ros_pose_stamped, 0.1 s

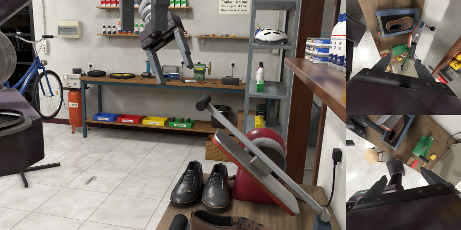R 310 -264 601, 0 0 -100, 0 -100 0, 110. L 487 -86 492, -2 -62 -78, 45 -71 55, 77. Camera 50 -794 584, 51 83 -23, 85 -52 2
right_pose: {position: {x: 0.3103, y: -0.2643, z: 0.6006}, orientation: {x: -1.000, y: 0.000, z: 0.000, w: 0.000}}
right_gripper: {position: 0.1100}
left_pose: {position: {x: 0.4870, y: -0.0861, z: 0.4922}, orientation: {x: 0.920, y: 0.216, z: -0.083, w: 0.318}}
left_gripper: {position: 0.0770}

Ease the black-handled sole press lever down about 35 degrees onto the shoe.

right_pose: {position: {x: 0.3102, y: -0.2644, z: 0.6006}, orientation: {x: -1.000, y: 0.000, z: 0.000, w: 0.000}}
left_pose: {position: {x: 0.5075, y: -0.1104, z: 0.4783}, orientation: {x: 0.890, y: 0.249, z: -0.089, w: 0.371}}
